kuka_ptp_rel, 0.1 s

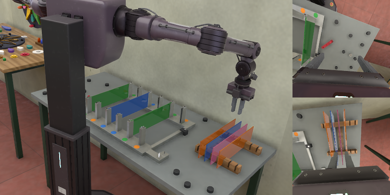R joints 87 96 -103 83 -74 3 -88, 322 -611 238, 0 1 -100, -26 -97 0, 22. L joints 113 76 -128 116 -74 -2 126, 384 356 267, 0 0 -100, 3 100 0, 110. Torso joints 866. Base. Camera -997 -835 891, 80 42 -44, 48 -87 6

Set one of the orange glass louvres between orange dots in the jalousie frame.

R: PTP_REL {A1 -0.21, A2 -0.58, A3 0.25, A4 -2.00, A5 -0.15, A6 0.51, A7 -1.35}
